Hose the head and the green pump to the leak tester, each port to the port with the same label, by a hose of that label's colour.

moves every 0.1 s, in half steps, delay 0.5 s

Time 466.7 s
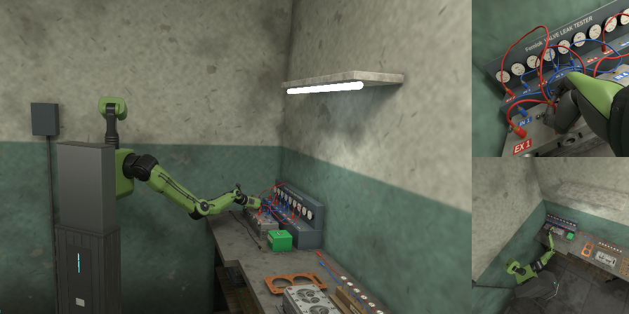C510 R536651709523556580596500473001t519535606i519557609m506545562r490543555e457630618

R500504496t502521487i505478484m500500501r499500500
Rt503523485i506476482
Rt503525482i506474479
Rr500500501
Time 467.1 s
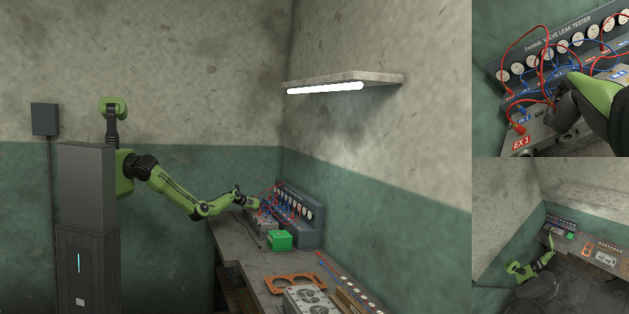C510 R535651708522555580596500473001t518535606i519557609m506545562r490543555e457631616

hold
hold
hold
R499504496
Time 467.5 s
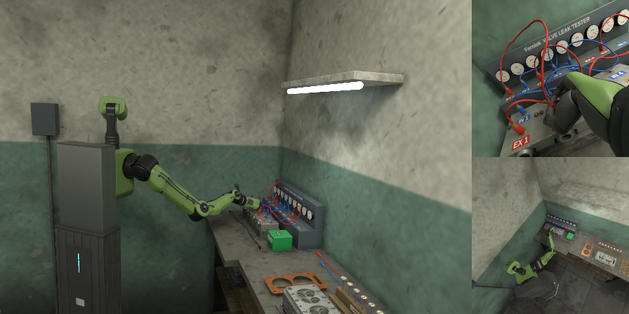C510 R535651708523555580596500473001t518535606i518557609m506545563r489543555e457631616

hold
R499506496
R499510498
R499514496497496497500
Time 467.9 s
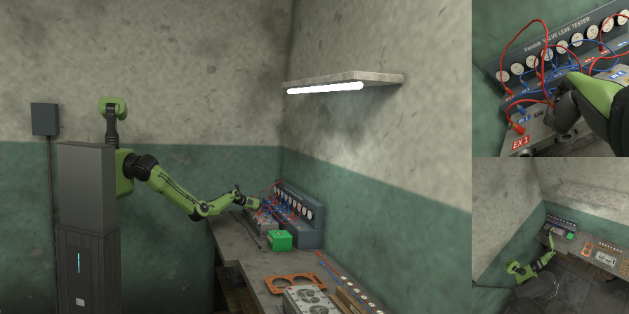C510 R535651708523555580596500473001t518535606i519557609m506546563r489544556e457631616

R498516494494492491500
R497514493
R496514491500502504500
hold
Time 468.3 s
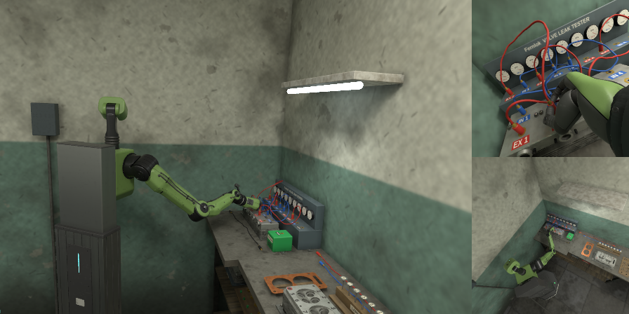C510 R535651707523555580596500473001t518535606i519557609m506546563r489544556e457631616

R499508498499500503500
R499508498497496497500
hold
R499508498
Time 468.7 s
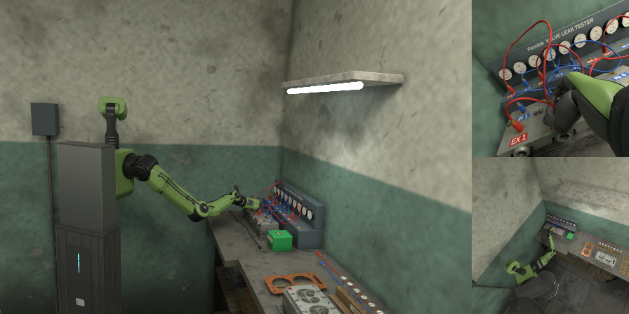C510 R535652707521556580597496477001t519535606i519558609m506546563r489544556e457631615

hold
hold
hold
hold
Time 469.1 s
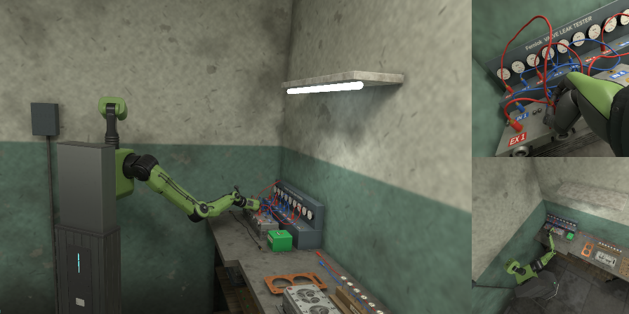C510 R535652707521555580597496477001t519535606i519558609m506546563r489544556e456631615

R499502498500504504500t502523485i505476482m500499501r501499501
R500498500501508508500t500512494i502488491m500499505r501498504
R500496494t499497499i500504497m500498508r500499505
R497492486501504502500t499491501i499510498m500500506r500498507
R492480475501502497500t499490502i498510499m500500503r500498507
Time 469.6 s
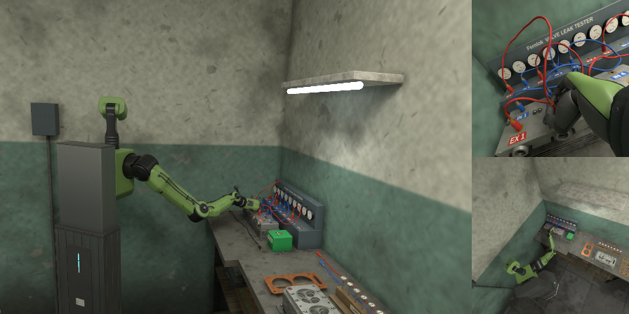C510 R535653707521556580597496477001t519535606i519558609m506546563r489544556e456631615

R490472470500502496500t499493501m500500504
R483464468494500491500t500498500i500502501r500500502
R472460472485496489500m500500503
R451470480469486482500i500499500
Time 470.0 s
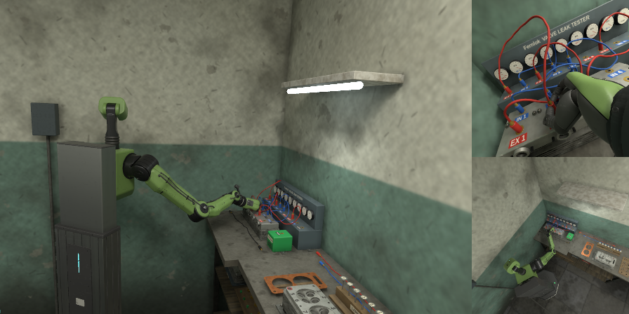C510 R535652706523556580596500473006t518532606i518562607m506544570r490541561e457631614

R432488492456476476500
R425504500449470475500
R426512503448468478500
R430518502448468478500
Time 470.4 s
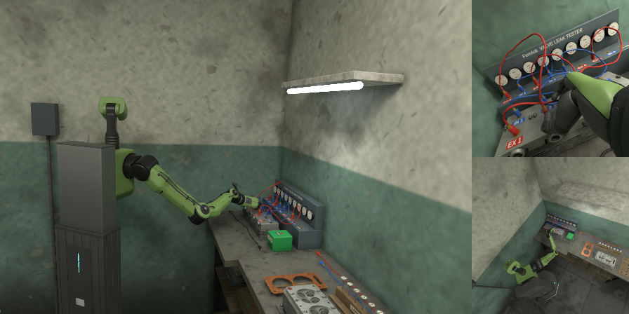C510 R532645699526558577596493473015t517526607i517568608m506544574r490540566e459630605

R432520501450466477500
R435520500450464477500
R438518501450464477500
R446514500452464476500
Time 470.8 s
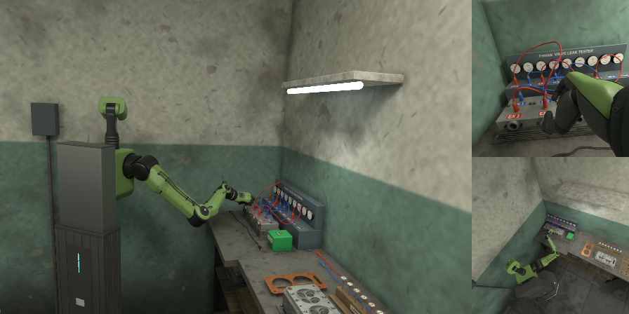C510 R518645697524577559596472498015t518526607i517568608m506544574r490540566e458632601

R456510502454464475500
R476506505453464473500
R499500513454464471500
R523496521457464468500
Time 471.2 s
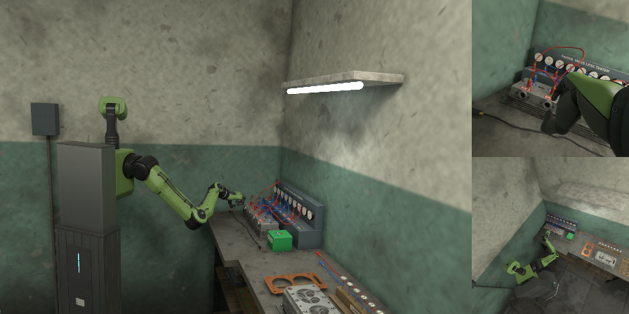C510 R505649696526590535587462532015t518526607i517568608m506544574r490540566e454636601

R540494525458464465500
R551492525457466463500
R555490524457466463500
R559490524459466462500
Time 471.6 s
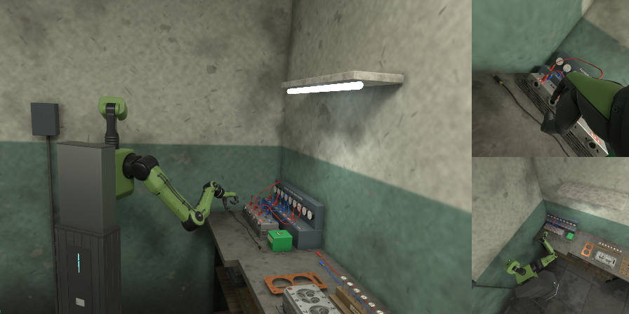C510 R500650696537592513567464565015t518526607i517568608m506544574r490540566e451638605

R565492524459468460500
R575498522459468460500
R581506520459472462500
R569514511472480472500
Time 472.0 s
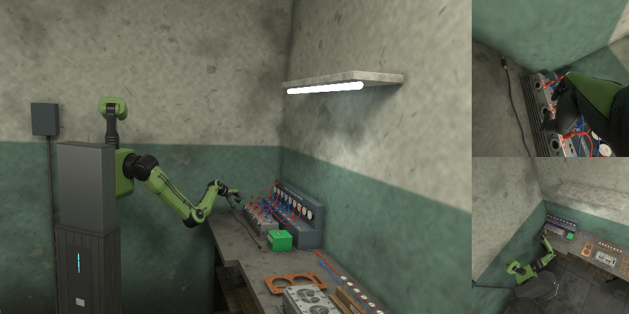C510 R510648701558582498540474588015t518526607i517568608m506544574r490540566e451637614

R550516502485490484500
R527512498
R512504497
R502500499499500498500
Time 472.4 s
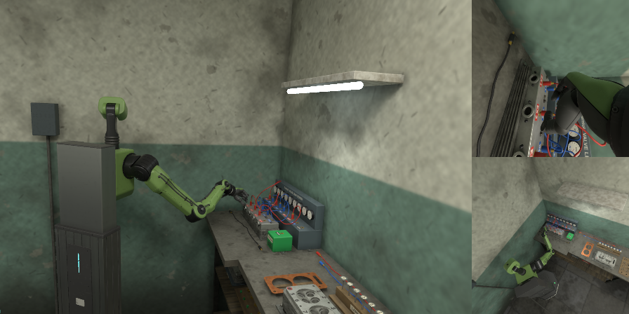C510 R526647705578562492515494599015t518526607i517568608m506544574r490540566e453633622

R500500500
hold
R500500500500500500500
hold
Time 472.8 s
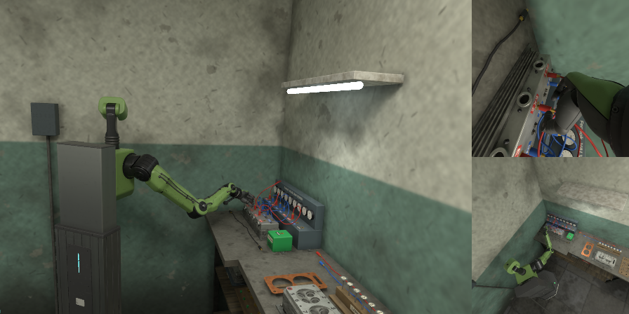C510 R533649705583556491511500599015t518526607i517568608m506544574r490540566e454631625

R506502500
R512504497
R514504499
R514502499500500500500
R510502498
R507502497500500500500
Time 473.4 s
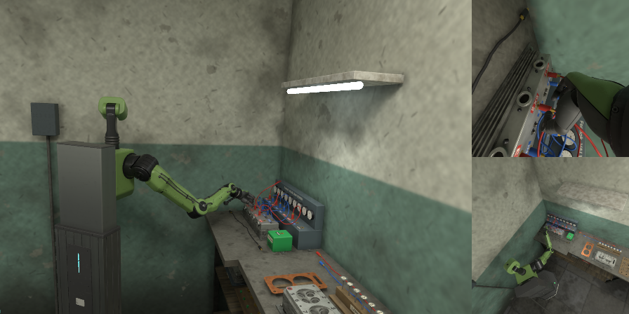C510 R534649705583555491510500599015t518526607i517568608m506544574r490540566e454630625

hold
hold
hold
Rt500505499i501495500
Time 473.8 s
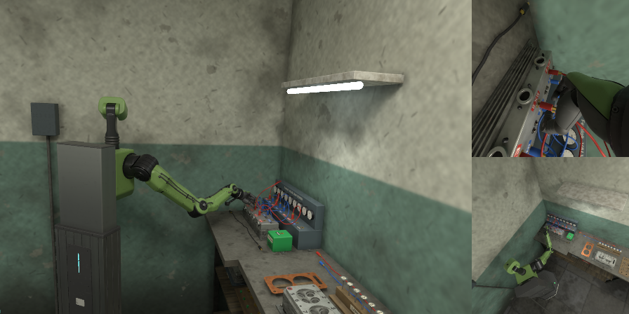C510 R536650705583555491511500599015t518526607i517568608m506544574r490540566e454629626

R500500500500500500500
Rt500504500i501495500
Rt500502500i500495500
Ri500495500
Rt500502500i500495500
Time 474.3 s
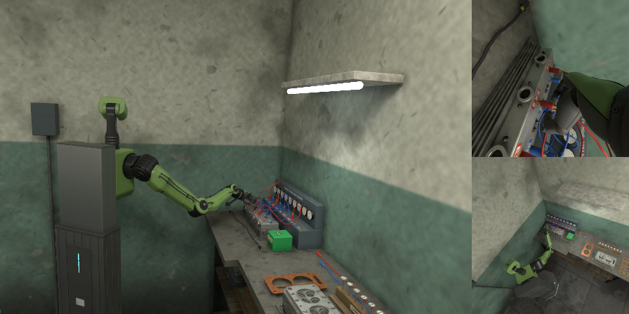C510 R537651705583555491511500599015t518526607i517567608m506544574r490540566e455629626

Rt500503500i500501500
Rt500504500i500501500
Rt500504497i501494497m500500499
Rt502515491i504483490m500500497r500500497
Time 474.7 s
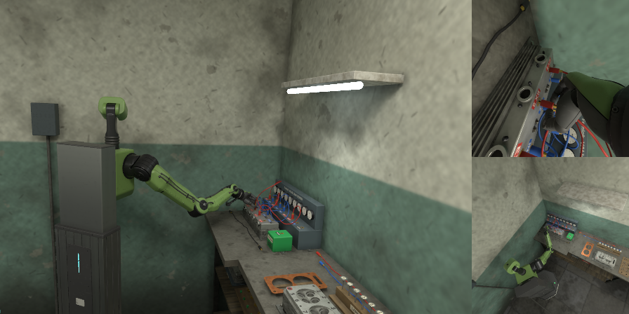C510 R537651705583555491511500599006t518531606i518561608m506544574r490540566e455629626

Rt504523484i506476482
Rt504526483i506475481m500500497r500500497
Rm500500497r500500497
Ri506474481m500500497r500500497
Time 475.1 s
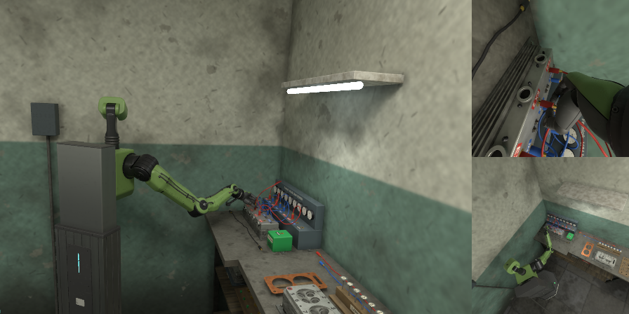C510 R537651705583555491511500599003t517534607i518560608m506544574r490540566e455629626

Rt503525482i506474480m500500497r500500497
Rt504526482m500500497r500501497
hold
Ri507473479m500500497r500501498
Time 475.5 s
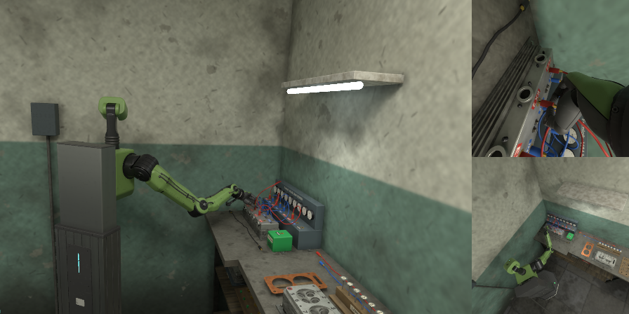C510 R537651705583555491511500599000t518535605i518558607m507544571r490540563e455629626

hold
R500502500m500501498r500501498
R500506500502500499500
R500510500506498500500
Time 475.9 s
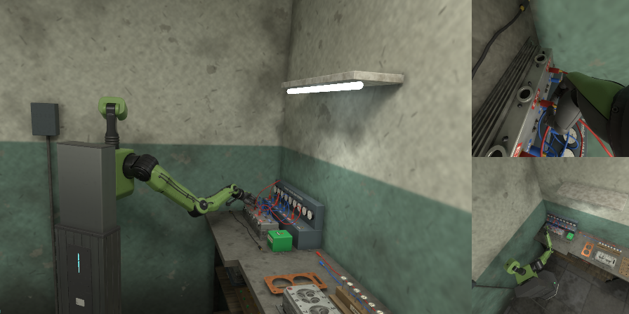C510 R537651705583555491511500599000t518536605i518558608m507544567r490541559e455629626

R501516497508498499500
R500522496511498500500
R500528496511498500500
R502532495511498500500
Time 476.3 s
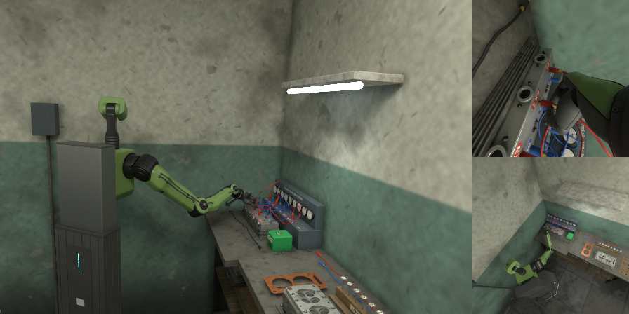C510 R537651705583555491511500599000t518536605i518558608m507544564r490542557e455629625

R504536494509498501500
R506538493508498503500
R506540493508498503500
R503534492510498503500
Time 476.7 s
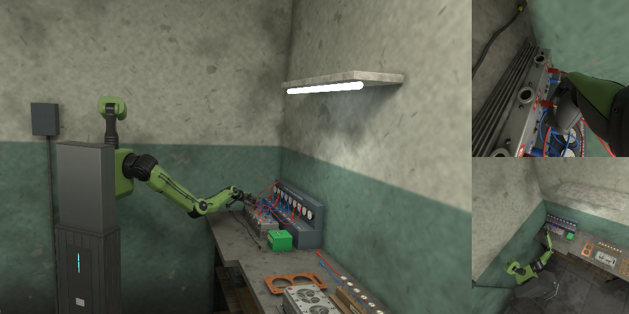C510 R537651705584554496510492599000t516536605i518558608m507545564r490542556e454631622

R501532491508498503500
R502534493
R504534494493500503500
R509534496482504503500
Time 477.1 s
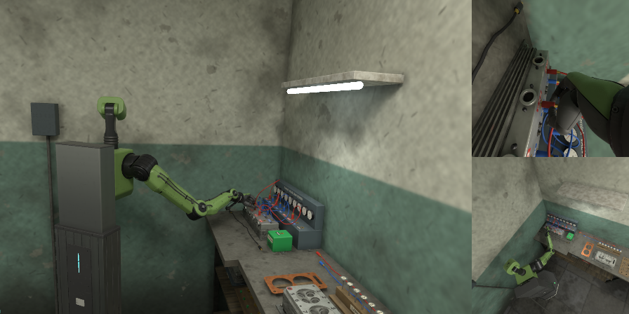C510 R537653705585553502508484598000t514537605i518558608m507545564r490542556e454632620

R509534496482504503500
R509534494490502502500
R506534493496500501500
R506534493499500503500
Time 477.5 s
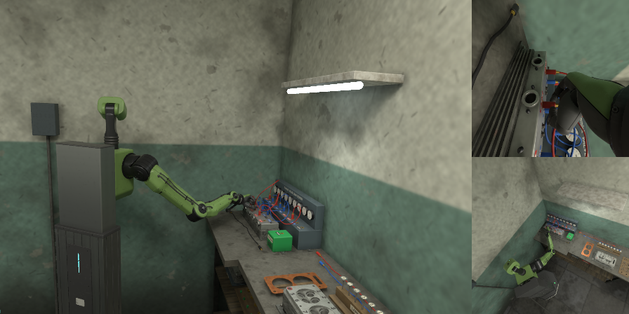C510 R537653705584553507506478597000t512537605i518559608m507545564r490542556e454632619

hold
hold
hold
hold
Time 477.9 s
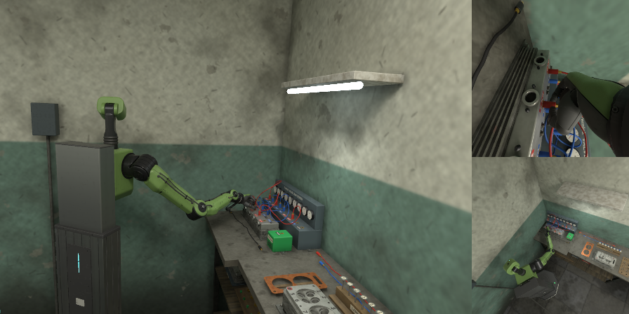C510 R537653705584553502508484598000t513537605i518559607m507545564r490542556e454632621

hold
R505524496486502503500
R504514499477504503500
R504504500474504504500
R503498501477504503500
R502496499486502501500
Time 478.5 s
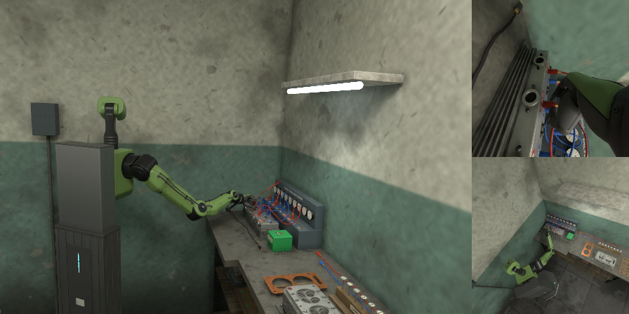C510 R537653705584553503508483598000t512537605i518559607m507545564r490542556e454632620

R502494499
hold
hold
hold
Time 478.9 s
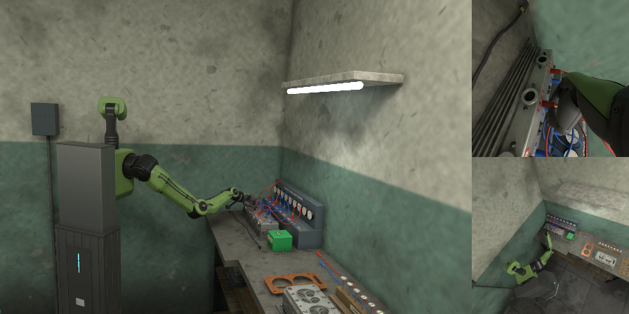C510 R537653705583555493510497599000t515537605i518558607m507545564r490542556e454630625

hold
R499496498
R499494498
hold
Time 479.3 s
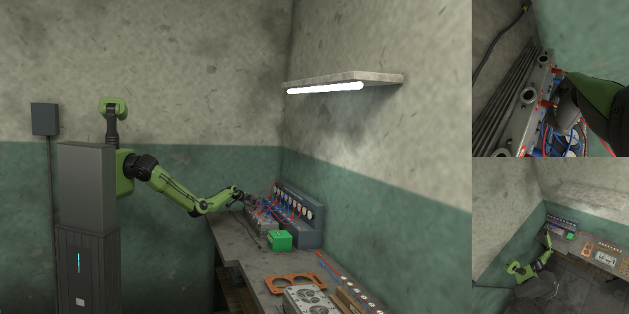C510 R537652705583555491511500599000t517537605i518558608m507545564r490542556e454630626

hold
hold
hold
Rt504523483i506474481r500501500
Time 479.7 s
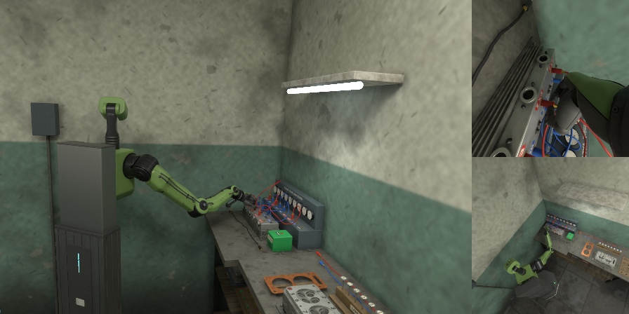C510 R537652705583554491511500599000t517537605i518558608m507545564r490542556e454630625

Rt502513493i503485491m500499503r500499504
Rt500498500i500502498m500500506r500500507
Rt499490501i498509500m500499510r500498509
Rt499489501i498510500
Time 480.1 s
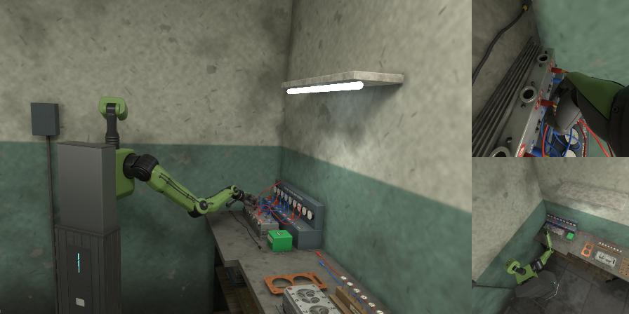C510 R537652705583554491511500599000t518537605i518558608m507545564r490542556e454630625

Rt499491501m500500502
Rt500498500i500502500m500500501
Rr500500501
R497502499i500499500
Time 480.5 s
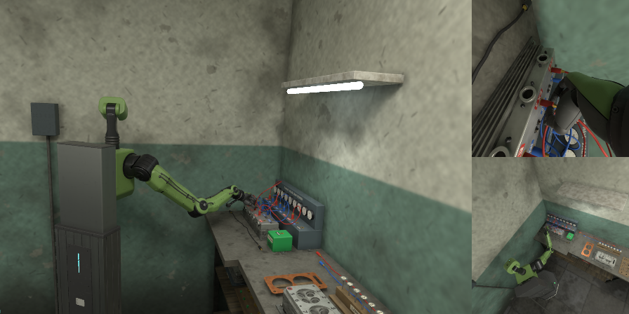C510 R538651705584554491511500599005t518533606i518562607m507544570r490541563e455629625

R491498499
R482490503
R472478505
R461466505499500503500
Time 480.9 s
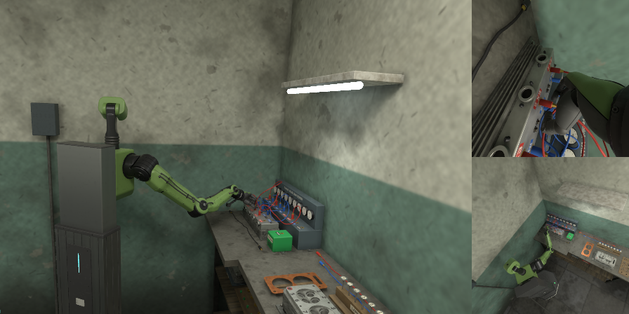C510 R537652705583554491511500599015t518526606i517568607m507543574r490540566e455629625

R453456501500502504500
R438462496499508513500
R410482490499518530500
R390496500503522540500
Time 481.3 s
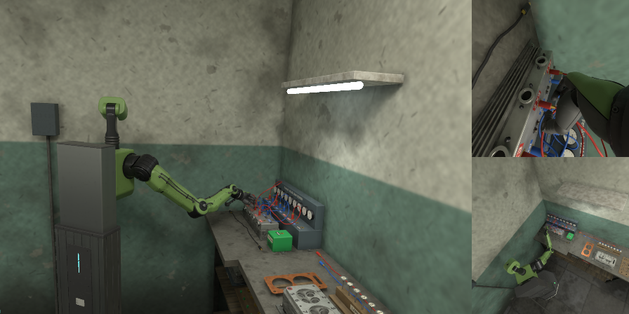C510 R534650705583555492510500599014t518526606i517568607m507543574r490540566e454630624

R388492532511516539500
R393480562520508533500
R396474575527506530500
R409476568528506528500
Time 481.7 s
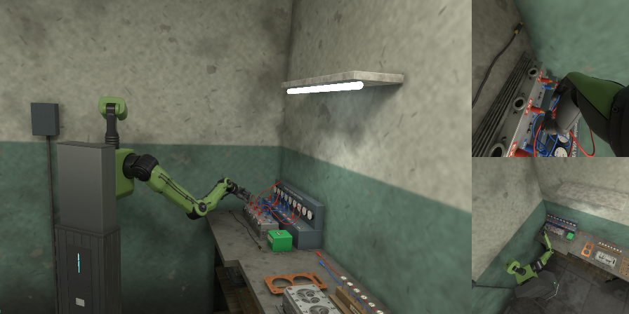C510 R521643704577563487516502599014t518526606i517568608m507543574r490540567e452632624

R429486549522506523500
R455496527514506518500
R478500511
R493500505
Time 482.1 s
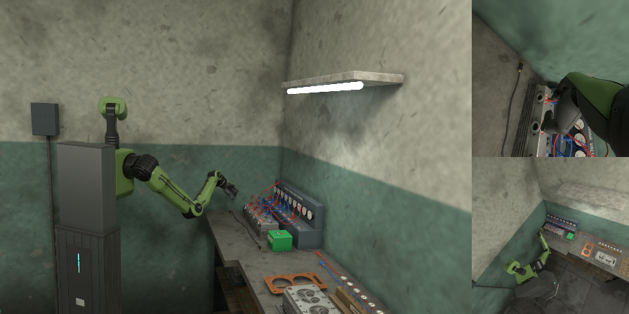C510 R498641714558581490524494597014t518526606i517568607m507543574r490540567e444635634

hold
hold
hold
hold
